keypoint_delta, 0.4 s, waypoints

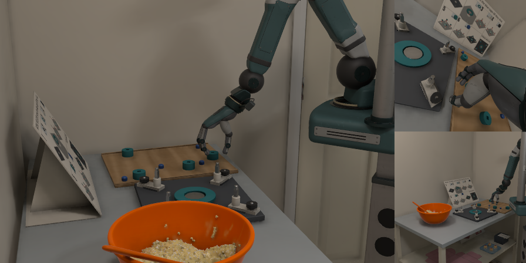R 56 507 1510, 4 99 -10, -100 5 6, 39, tips 15 20 124, 24 74 125, 7 74 125. Base. Camera 606, 0 28 96, 100 0 0

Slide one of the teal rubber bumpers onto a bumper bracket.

R464500518492503559480497534t500496500i500504500m500504500 B500500500
